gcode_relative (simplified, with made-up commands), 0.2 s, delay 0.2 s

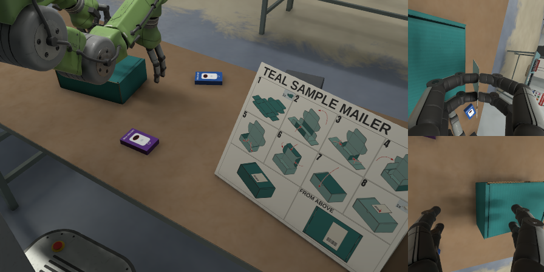R 498 -76 895, -4 29 -96, -9 95 29, 126, tips 19 -73 146, 18 73 146, -18 73 146, -18 -73 146. L 537 81 958, 63 8 -77, 77 9 63, 0, tips 18 10 129, 18 -3 128, -18 -3 129, -18 9 129. Base. Camera -278 -711 1494, 66 35 -67, 47 -88 0

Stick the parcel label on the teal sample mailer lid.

T1 G91 G1 X4.5 Y0.5 Z-0.1
T2 G91 G1 X-3.0 Y-0.8 Z-16.3 A0.2 B0.1 C-0.3 S0.0
